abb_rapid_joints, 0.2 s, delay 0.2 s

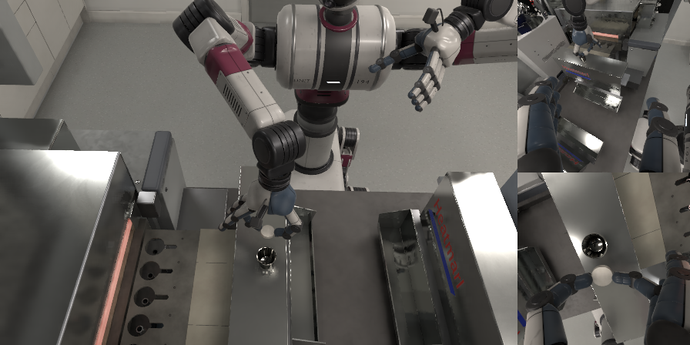R joints 148 16 40 75 132 70 -38, 675 -176 1082, 20 -7 -98, -28 -96 1, 25, tips 0 -24 129, 23 91 138, 0 19 130, -23 91 138. L joints 144 64 102 131 120 59 -80, 404 94 1265, 43 -71 -56, -90 -40 -19, 126, tips 0 76 145, 23 -74 147, 0 -74 147, -23 -74 147. Torso joints 154. Camera 1080 -182 1825, -60 -2 -80, -3 100 0
T_ROB_R: MoveAbsJ [148.0,15.6,39.8,75.4,132.3,69.9,-38.2], vmax, fine, tool0;
T_ROB_R: g_MoveTo 25.4;
T_ROB_R: Set_thumb [0.0,-24.3,128.8];
T_ROB_R: Set_index [23.0,91.1,138.0];
T_ROB_R: Set_middle [0.0,18.8,130.4];
T_ROB_R: Set_ring [-23.0,91.1,138.0];
T_ROB_L: MoveAbsJ [144.4,64.2,102.0,131.3,119.7,58.7,-80.3], vmax, fine, tool0;
T_ROB_L: g_MoveTo 126.1;
T_ROB_L: Set_thumb [0.0,75.7,144.9];
T_ROB_L: Set_index [23.0,-74.1,146.5];
T_ROB_L: Set_middle [0.0,-74.1,146.5];
T_ROB_L: Set_ring [-23.0,-74.1,146.5];
Set_torso [153.5];

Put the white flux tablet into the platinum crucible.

T_ROB_R: MoveAbsJ [142.7,11.5,38.1,65.4,132.5,69.7,-38.0], vmax, fine, tool0;
T_ROB_R: g_MoveTo 10.5;
T_ROB_R: Set_thumb [0.0,-20.7,127.8];
T_ROB_R: Set_index [23.0,88.7,139.5];
T_ROB_R: Set_middle [0.0,13.8,128.4];
T_ROB_R: Set_ring [-23.0,88.7,139.5];
T_ROB_L: MoveAbsJ [144.3,64.3,102.0,131.4,119.8,58.6,-80.4], vmax, fine, tool0;
